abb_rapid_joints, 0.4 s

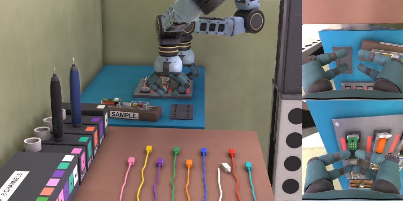R joints -15 7 -37 113 -8 -101 39, 266 -93 37, -1 -10 -99, 100 -6 0, 7, tips 18 -11 109, 19 12 109, -19 6 107, -19 -6 108. L joints 54 61 -99 124 -129 69 70, 301 207 74, 0 0 -100, 100 -3 0, 20, tips 18 18 109, 19 -19 109, -19 -18 109, -19 18 109. Torso joints 875. Base. Camera 223 1682 526, 8 -95 -30, -100 -9 0
T_ROB_R: MoveAbsJ [-14.6,7.1,-36.5,113.5,-7.8,-101.4,39.5], vmax, fine, tool0;
T_ROB_R: g_MoveTo 7.3;
T_ROB_R: Set_thumb [18.5,-11.4,108.9];
T_ROB_R: Set_index [18.6,12.1,109.2];
T_ROB_R: Set_middle [-18.6,5.6,107.4];
T_ROB_R: Set_ring [-18.6,-6.4,107.8];
T_ROB_L: MoveAbsJ [54.4,61.4,-98.7,124.4,-128.6,68.7,69.9], vmax, fine, tool0;
T_ROB_L: g_MoveTo 20.5;
T_ROB_L: Set_thumb [18.5,18.1,108.8];
T_ROB_L: Set_index [18.6,-18.6,109.3];
T_ROB_L: Set_middle [-18.6,-17.8,109.0];
T_ROB_L: Set_ring [-18.6,18.1,109.1];
Set_torso [875.4];
Set_base [0.0,0.0,0.0];

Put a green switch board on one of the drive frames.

T_ROB_R: MoveAbsJ [-15.7,9.0,-34.1,114.9,-2.6,-97.4,35.7], vmax, fine, tool0;
T_ROB_R: g_MoveTo 0.0;
T_ROB_R: Set_thumb [18.4,-7.1,106.1];
T_ROB_R: Set_index [18.6,4.8,104.7];
T_ROB_R: Set_middle [-18.6,2.4,105.3];
T_ROB_R: Set_ring [-18.6,-2.3,104.8];
T_ROB_L: g_MoveTo 20.2;
T_ROB_L: Set_thumb [18.5,18.7,108.9];
T_ROB_L: Set_index [18.6,-18.4,109.2];
T_ROB_L: Set_middle [-18.6,-17.5,109.2];
T_ROB_L: Set_ring [-18.6,17.7,108.9];
